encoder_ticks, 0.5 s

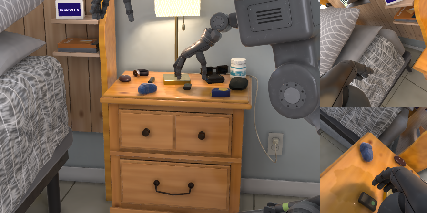R joints 28 59 -26 86 72 -46 -21, 523 -405 51, 0 0 -100, 90 43 0, 75, tips 15 2 125, 21 92 126, 4 91 125, -13 93 122, -27 94 108. L joints 108 8 -91 84 -121 82 -102, 599 -58 307, 0 0 -100, -100 0 0, 96, tips 15 12 123, 21 -106 124, 4 -106 125, -13 -107 122, -28 -104 102. Torso joints 146. Camera -396 1256 549, 51 -80 -31, -84 -53 0
2368,2714,1751,3032,2870,1527,1808,75,15,2,125,21,92,126,4,91,125,-13,93,122,-27,94,108,3273,2136,1015,3000,668,2980,892,96,15,12,123,21,-106,124,4,-106,125,-13,-107,122,-28,-104,102,146

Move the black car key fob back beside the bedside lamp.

2115,2953,1856,3273,2815,1660,2122,75,15,3,125,21,92,126,4,92,125,-13,93,122,-27,93,108,3273,2136,1016,2999,668,2980,891,96,15,12,123,21,-106,124,4,-106,125,-13,-107,122,-28,-104,102,146
